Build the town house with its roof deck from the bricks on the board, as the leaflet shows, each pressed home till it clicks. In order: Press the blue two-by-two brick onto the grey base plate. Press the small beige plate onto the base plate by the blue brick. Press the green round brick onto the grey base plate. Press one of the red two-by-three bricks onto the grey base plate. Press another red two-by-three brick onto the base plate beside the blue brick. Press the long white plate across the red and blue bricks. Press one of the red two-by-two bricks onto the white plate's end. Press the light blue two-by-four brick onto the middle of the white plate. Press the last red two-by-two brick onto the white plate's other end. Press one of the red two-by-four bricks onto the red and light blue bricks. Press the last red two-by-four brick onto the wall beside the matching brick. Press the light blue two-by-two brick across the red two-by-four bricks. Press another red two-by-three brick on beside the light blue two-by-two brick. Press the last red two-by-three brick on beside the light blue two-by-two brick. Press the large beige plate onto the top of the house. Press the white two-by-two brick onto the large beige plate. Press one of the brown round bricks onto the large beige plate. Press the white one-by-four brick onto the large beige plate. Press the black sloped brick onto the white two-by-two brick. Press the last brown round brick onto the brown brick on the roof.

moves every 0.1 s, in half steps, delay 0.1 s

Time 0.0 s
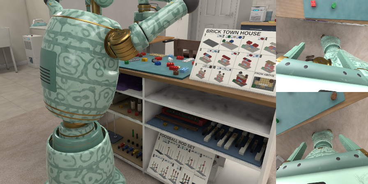C521 R509533543500600501567501425110e552491485 L436512590500600500567500425110e370483605

hold
R506498494502500498500 L494496490496500498500
R518496488504502496500 L486488478490502494500
R540494476506504490500 L474480462482504488500
R562492462508506484500 L460472448474506484500
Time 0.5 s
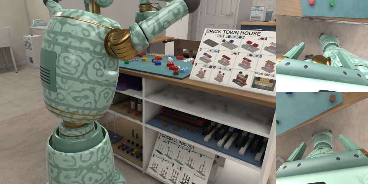C521 R512533541502600503566501425110e553491483 L434511587503600495566495425110e369484605

R580490452512508480500 L446470444468508482500
R590488448514508478500 L436468444466508482500
R592486446514508476500 L430472450466508484500
R594486444514508476500 L422476454466510486500
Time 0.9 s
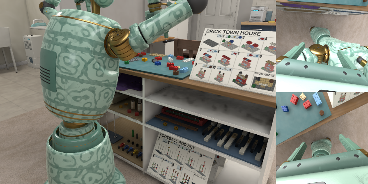C521 R527531533514598511562499422110e555492466 L425505577514596476560472425110e361495608

R596486444514510476500 L412480458464512488500
R596486444512510476500 L406484464464512488500
R594486446512508476500e492538420 L400492470466512490500
R594486444514508476500e492550424 L394500474466512492500
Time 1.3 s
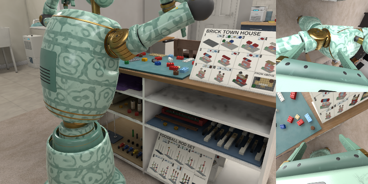C521 R550528521533592520556498417110e555497446 L404501567522583449549445432110e356513613

R594486442514510476500e490554428 L390506478466514494500
R596484442514510474500 L390514482466516494500
R596484444512510474500 L390522488468516496500
R596484444512510476500 L390528490470518498500
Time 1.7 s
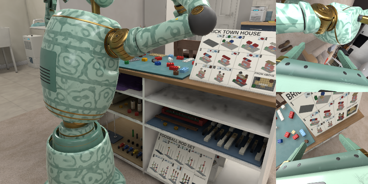C521 R568526511547584527551499414110e553508430 L385503563522570432540430441110e359533618

R592484446514508476500 L394536494472518500500e520586498
R588486448514508476500 L396542494474518502500e516584490
R570488458510508480500 L398548496476520502500e516582484
R548490470506506486500 L400554498478520502500e514582476
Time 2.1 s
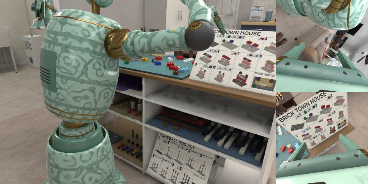C521 R589522499563571532545500411110e549518420 L360511561513552416532417454110e364552619

R526494484504504492500 L404558500478522504500
L404564500480522506500
R502498498 L410568502484522508500
L414570502488524508500
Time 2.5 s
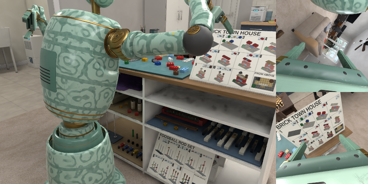C521 R594521496567567532543500410110e547522417 L343522561501540408528412462110e366569612

L414574504492526508500e500570436
L418578506496526510500e500564432
L422582510500526510500e512556444
L424584514504528512500e520548454
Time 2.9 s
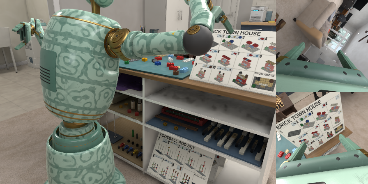C521 R594521496567567532543500410110e547522417 L323540562481533407527411463110e367583600

L428586524506530512500e522544456
L432586534506530512500e514542448
L440584548504532508500e514538446
L448580560500534506500e510532444
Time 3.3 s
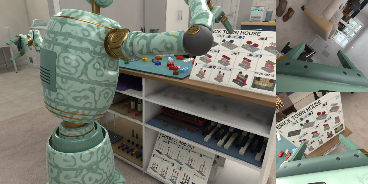C521 R594521496567567532543500410110e547522417 L309558568460533414526415455110e371593590

L458580570496536506500e508528440
L468578574492538504500e510526446
L480578576490538500500
L488580578488536498500
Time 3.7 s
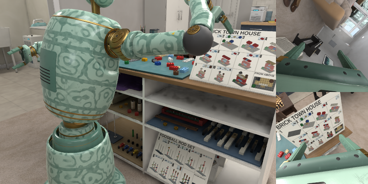C521 R594521496567567532543500410110e547522417 L301575583439528426517413453110e374599579

L496584576486536498500
L506584570486536498500
L514586564486536496500
L520590562486536496500
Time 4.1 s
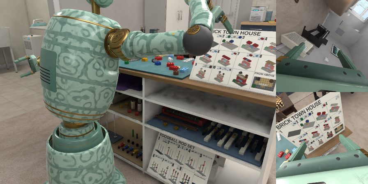C521 R594521496567567532543500410110e547522417 L301592598422522441504408460110e373601569

L526592556486536494500e484496462
L530594550484534492500e486496468
L536596540486534492500e492498472
L540600536486534492500e498500476
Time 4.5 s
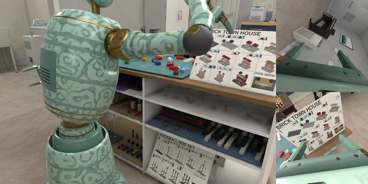C521 R594521496567567532543500410110e547522417 L306612610411520459492405471110e371601562

L544600528486532490500e502500478
L548598520486532490500
L552598512486532488500
L552598504488530488500
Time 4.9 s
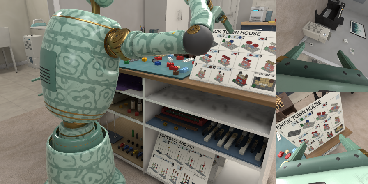C521 R594521496567567532543500410110e547522417 L316633615405522478481403484110e372601558

L552596496488528488500
L554596490486528486500
L554592480486526486500
L556592472486526486500
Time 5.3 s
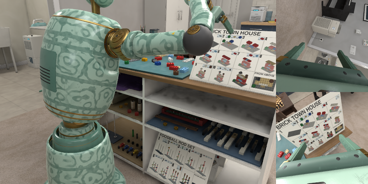C521 R594521496567567532543500410110e547522417 L328653614404529494471404498110e376603553

L556590464486526484500e510502468
L554588456486524484500
L550582448486522484500
L550580442486520484500
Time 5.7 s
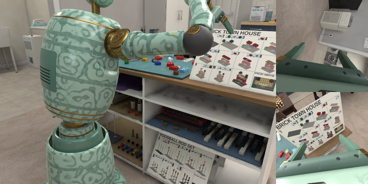C521 R594521496567567532543500410110e547522417 L338669608407537506464408512110e380604547

L548574436486520484500
L546572428486520484500
L540566422486518484500
L538562416484516484500
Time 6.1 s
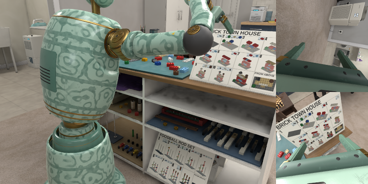C521 R594521496567567532543500410110e547522417 L350687593415549516456415529110e383604540

L534558410482516484500
L528552408484514484500e496488468
L520542418486512486500e488488476
L512530434488508490500e486490486
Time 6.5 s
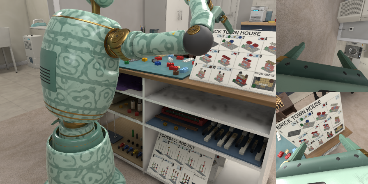C521 R594521496567567532543500410110e547522417 L357699574423560519451424543110e385602533

L508516460492504494500e490494492
Le494496496
L500500496
L498500500500500498500
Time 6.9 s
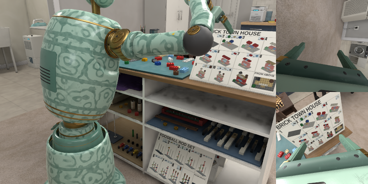C521 R594521496567567532543500410110e547522417 L358702567425564519450428548110e383601531

hold
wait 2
R498500500
R496502504500498502500
R494504508502496504500
